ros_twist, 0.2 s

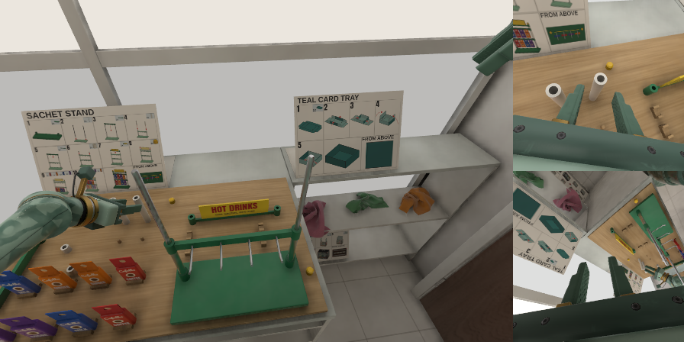R 443 -404 515, 28 31 -91, -84 53 -8, 30. L 569 290 121, 64 -32 -70, -46 -89 -1, 42. Base. Head -7 42. Camera 116 -10 628, 73 -9 -67, -12 -99 0

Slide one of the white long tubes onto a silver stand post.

right_twist: {linear: {x: 0.000, y: 0.000, z: 0.000}, angular: {x: 0.00, y: 0.00, z: 0.00}}
right_gripper: {position: 0.030}
left_twist: {linear: {x: 0.075, y: -0.032, z: -0.085}, angular: {x: 0.00, y: 0.02, z: 0.00}}
left_gripper: {position: 0.042}
cmd_vel: {linear: {x: 0.000, y: 0.000}, angular: {z: 0.00}}
head: {pan: 0.00, tilt: 0.00}
